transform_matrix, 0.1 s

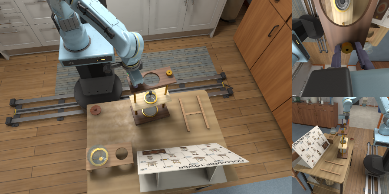R 520 294 1067, 0 0 -100, 97 25 0, 33. Base. Camera 1002 275 1742, -49 8 -87, 15 99 0
matrix: -0.251 0.968 0.001 0.520 0.968 0.251 -0.005 0.294 -0.005 -0.001 -1.000 1.067; gripper: 0.033
base: 0.000 0.000 0.000

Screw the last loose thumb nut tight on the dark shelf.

matrix: -0.647 0.763 -0.005 0.524 0.763 0.647 -0.002 0.289 0.001 -0.005 -1.000 1.067
